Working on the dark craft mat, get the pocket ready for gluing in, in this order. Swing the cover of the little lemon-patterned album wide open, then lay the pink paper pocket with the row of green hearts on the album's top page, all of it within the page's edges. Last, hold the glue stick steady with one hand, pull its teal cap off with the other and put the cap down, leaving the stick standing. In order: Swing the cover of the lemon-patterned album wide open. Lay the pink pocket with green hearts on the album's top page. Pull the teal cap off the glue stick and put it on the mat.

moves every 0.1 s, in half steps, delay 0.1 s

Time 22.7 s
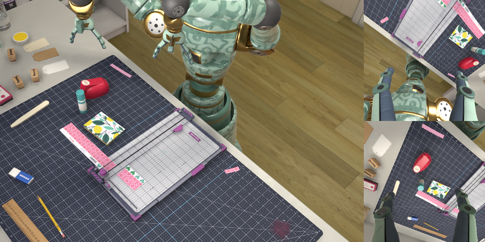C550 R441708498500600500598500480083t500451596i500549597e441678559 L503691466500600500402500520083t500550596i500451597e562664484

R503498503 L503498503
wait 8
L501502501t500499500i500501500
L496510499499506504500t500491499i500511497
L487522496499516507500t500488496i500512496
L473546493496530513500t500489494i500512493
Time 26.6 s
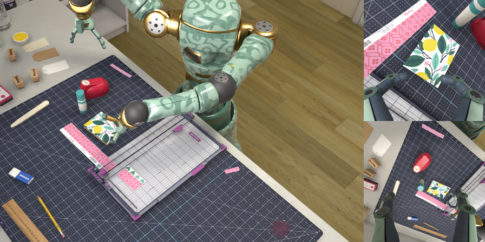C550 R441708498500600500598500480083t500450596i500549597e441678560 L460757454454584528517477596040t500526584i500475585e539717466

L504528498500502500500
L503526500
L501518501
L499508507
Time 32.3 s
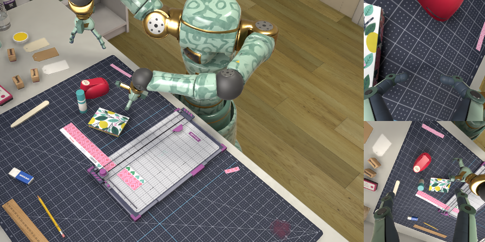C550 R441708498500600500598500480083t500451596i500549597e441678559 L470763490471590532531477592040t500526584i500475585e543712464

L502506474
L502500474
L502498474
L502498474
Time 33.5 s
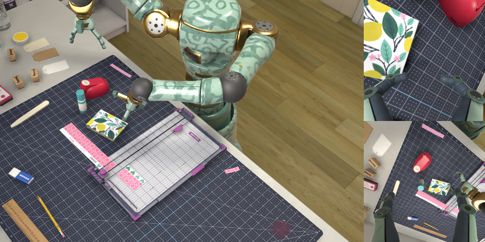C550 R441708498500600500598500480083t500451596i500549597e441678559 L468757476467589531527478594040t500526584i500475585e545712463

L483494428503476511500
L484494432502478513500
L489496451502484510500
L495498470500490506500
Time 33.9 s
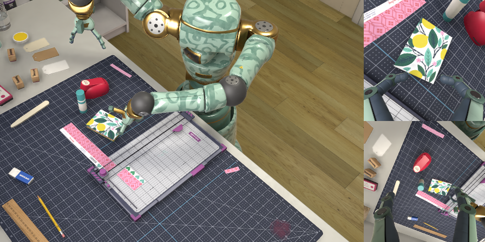C550 R441708498500600500598500480083t500450596i500549597e441678559 L464756460453585526512477597040t500526584i500475585e546716463

L498498487
hold
L501498501500498500500
L503498503
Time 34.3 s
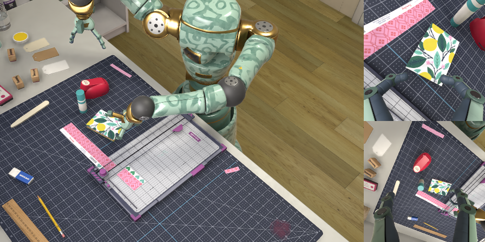C550 R441708498500600500598500480083t500450596i500549597e441678560 L463756458452584524510477597040t500526584i500475585e545716463

hold
hold
L503506503
L503514506500496500500
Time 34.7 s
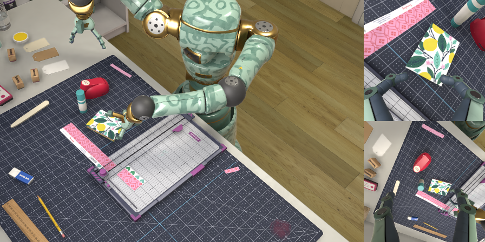C550 R441708498500600500598500480083t500451596i500549597e441678559 L463757458452584524509477597040t500526584i500475585e545716463

L506522508500492500500e507502498
L507526510500492500500
L506522508500492500500
L504516507
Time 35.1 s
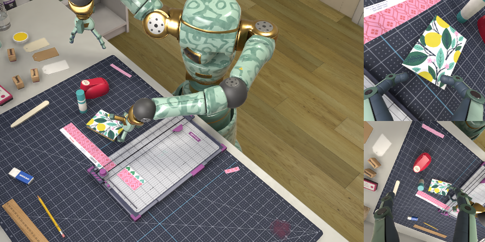C550 R441708498500600500598500480083t500450596i500549597e441678559 L464762459451584522504477597040t500526584i500475585e547717462

L499508507500498500500
L493502507
L493498507
L497496506
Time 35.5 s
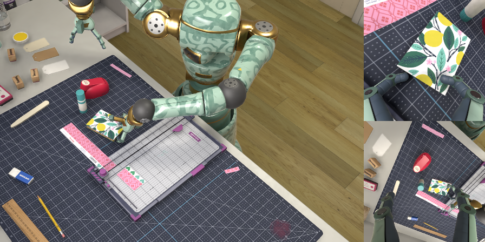C550 R441708498500600500598500480083t500451596i500549597e441678559 L463764460451584521502477597040t500526584i500475585e546718462

L499492504
L499486504499500501500
L500478506
L503474506
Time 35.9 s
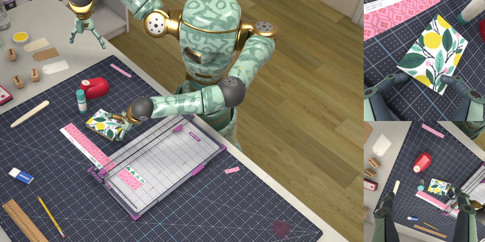C550 R441708498500600500598500480083t500451596i500549597e441678559 L462761461450584520503478597040t500526584i500475585e545716463

L504472507497500500500
L504472510492500500500
L506472514492502500500
L507472515492504500500
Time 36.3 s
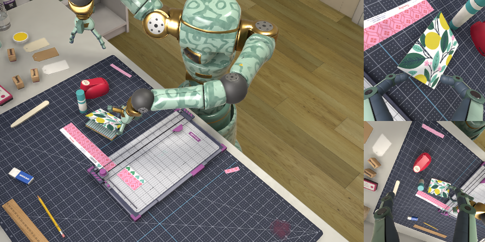C550 R441708498500600500598500480083t500451596i500549597e441678559 L462756462450585517503481598040t500526584i500475585e546713463

L510474518489506500500
L513476521487508502500
L513478524487506502500
L515480525484506502500
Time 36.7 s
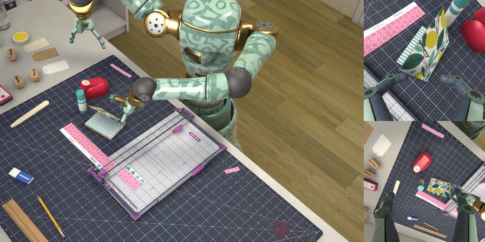C550 R441708498500600500598500480083t500451596i500549597e441678559 L464750467451586512508491599040t500526584i500475585e549705463

L515484528484508502500
L515486528484508502500
L510492518490504502500
hold
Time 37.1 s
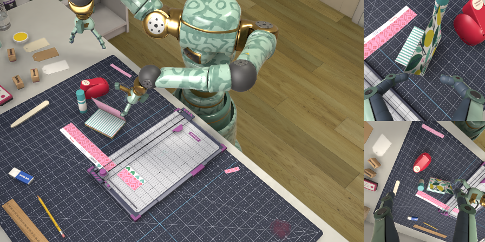C550 R441708498500600500598500480083t500450596i500549597e441678559 L467748472450586505513501599040t500526584i500475585e550700463

hold
hold
L504496507494500500500
L507494513492500500500
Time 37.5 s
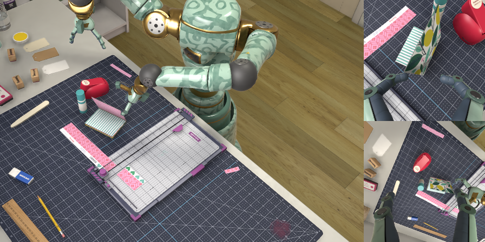C550 R441708497500600500598500480083t500451596i500549597e441678559 L467748472450587504512503599040t500526584i500475585e550699463

L510492518490500502500e502478507
L512492522490500502500e502472510
L512494525490502502500e499476510
L513498527487504502500e499478510
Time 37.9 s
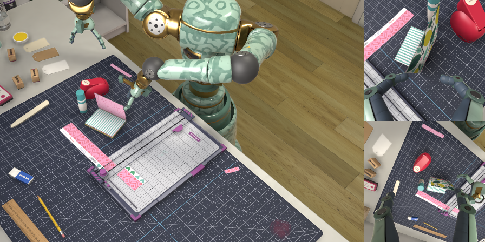C550 R441708498500600500598500480083t500451596i500549597e441678559 L469747475449586498513510599040t500526584i500475585e551695465

L516504527484504502500e497476511
L516508529483504503500e496476513
L519516532480502500500e486478517
L516524529479500496500e475480523
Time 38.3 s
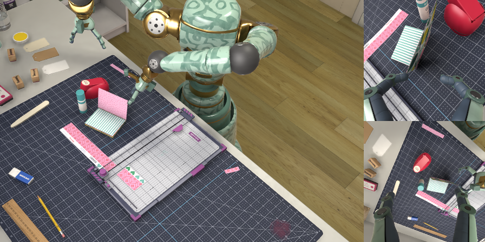C550 R441708498500600500598500480083t500450596i500549597e441678559 L472748481448585489515522596040t500526584i500475585e550689468

L503526511483496486500
L490524496491492478500
L496528502498492473500
L509534514501494473500
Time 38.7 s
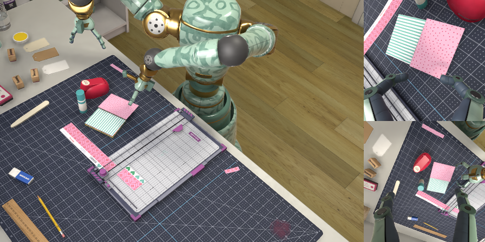C550 R440708498500600500598500480083t500450596i500549597e441678559 L472755483462590479515529595040t500526584i500475585e541687473

L515532520501494479500
L515528520501494482500
L515520520500496486500
L516508521500498492500e492510500
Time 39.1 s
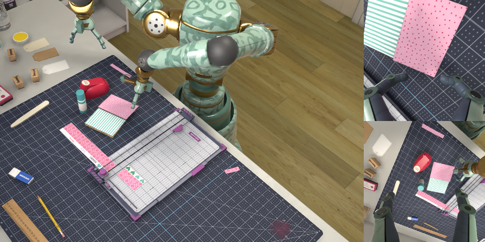C550 R441708498500600500598500480083t500451596i500549597e441678559 L475762487476595478516526595040t500526584i500475585e536690476

L516488518506498494500e508514486
L514470514510500496500
L510458507507500498500
L504454504
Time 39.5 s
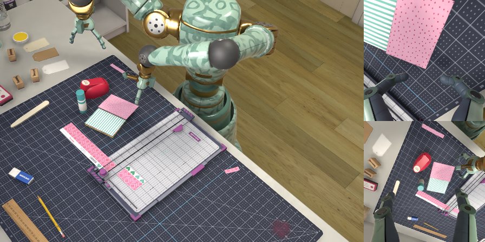C550 R441708497500600500598500480083t500451596i500549597e441678559 L477758490480596482516521596040t500526584i500475585e538691474

L501458501
L503464500
L503478500
hold
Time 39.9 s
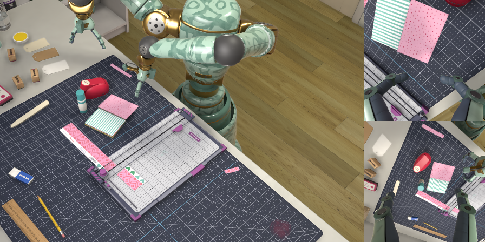C550 R441708498500600500598500480083t500450596i500549597e441678559 L477750490480596483516521597040t500526584i500475585e541687474

hold
hold
R498504493490502499500t500508500i500488500 L513498495500498503500t500501500i500499500
R493512482479504499500t500512500 L528494488500496506500
R485520469466508498500t500511500i500489500 L550490476502492510500
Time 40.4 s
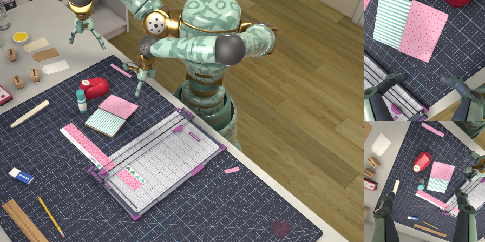C550 R440709496501600495598498479078t500455597i500543598e439680560 L479749489478596482514521597041t500526584i500474585e544686472

R478526459455510495500t500509499i500490499 L569488466503486514500
R476530452450510494500t500507500i500489500e472558515 L581486459503484517500
R478532451450510494500t500506500i500489500e479554516 L584484456502484518500
R482530452449510495500t500505500i500488500e486548517 L587484456502484518500
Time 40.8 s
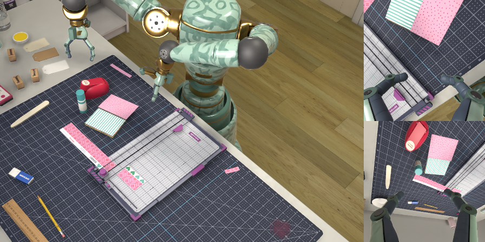C550 R435714487503594467596488475055t500466596i500532597e435689563 L491747482471594482504520598042t500527584i500474585e559684467

R485530452449510495500t500506500i500488500e492538514 L587484456503484517500
R492528451452512495500t500507500i500488500 L587484456503484517500e619510503
R502528449460512495500t500508500i500494500 L585486454502484518500e621518513
R516528437479510493500t500509500i500495500 L587486456502484518500e622528523
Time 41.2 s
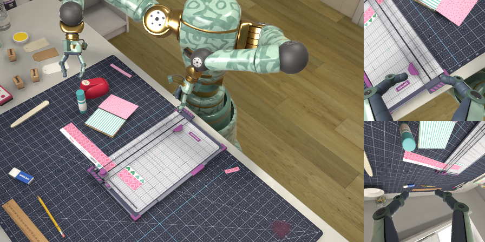C550 R432722474502573432593473474032t500474597i500517597e433698566 L512743471459589479488517598042t500527584i500474585e592686467

R531528424497510494500t500509500 L584484456502486516500
R537526427503510494500t500510497i500482493 L574486460503486514500
R536522440504512493500t500505500i500499500e471642383 L563490466502488513500
R537520444506512494500t500511497i500486494 L559490471502490513500
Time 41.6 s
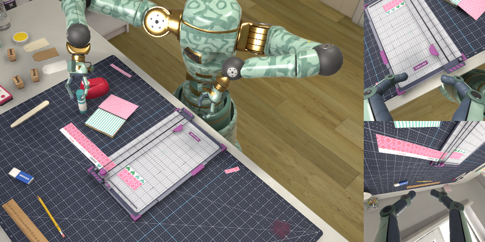C550 R438727460500570429590469470017t500484596i500511596e426709552 L528741462452585476477514596042t500527584i500474585e610692472

R551524432506510494500t500500501i500507502 L570486465503488514500
R561532425508512494500 L581484459502484516500
R564536428520514497500i500509503 L587486456502484518500
R564540434532514498500 L587486456503484517500
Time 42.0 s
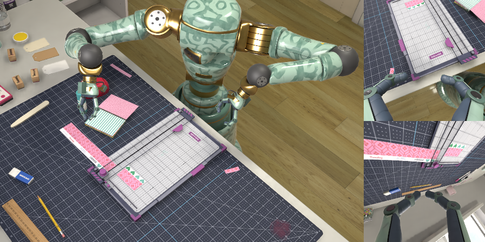C550 R447733445497574433585466460010t500488596i500508595e428733525 L542738454446579473466509594042t500527584i500474585e627701483

R564542439538514501500 L581486459503484517500
R562546444538514501500 L574486463502486516500
R560548446537514499500 L555490472500490511500
R560548446535514501500 L532492484500494506500
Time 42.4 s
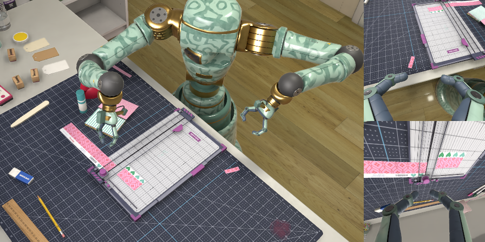C550 R461743431491589455579479443016t500486596i500513597e441736500 L560735444439572468455502589042t500527584i500474585e636712496

R556546448534512499500 L514494494500496503500
R550542454531512499500
R536530468523508500500
R522518483514506500500
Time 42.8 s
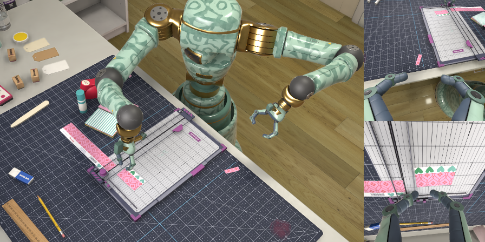C550 R473754420488597481573496432016t500486596i500513597e458734484 L565734442438570466452500588042t500527584i500474585e638713499

R510508493 L497498503
hold
hold
hold
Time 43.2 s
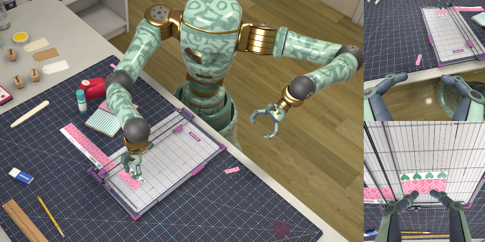C550 R476756417487598487571500430016t500486596i500513597e464732481 L565734442438570466452500588042t500527584i500474585e638713499

hold
hold
R497498506 L497498503
L494498503
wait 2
